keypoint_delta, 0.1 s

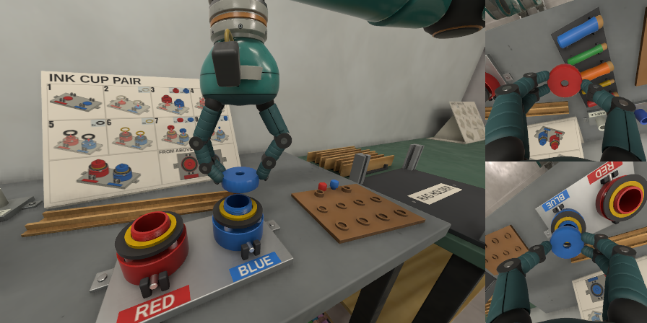R -2 88 209, 1 100 2, -100 1 6, 44, tips 0 -30 145, 12 30 146, -12 31 146. L -336 88 75, 0 100 0, -100 0 -8, 45, tips 0 30 145, 12 -32 146, -12 -31 146. Base. Head -23 20. Camera 208, 0 34 94, 100 0 0

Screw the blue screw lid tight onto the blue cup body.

R500500494485500501515500495t500532488i500472490m500472491 L500500500515500501486499499t500469487i500528491m500527492 E501500
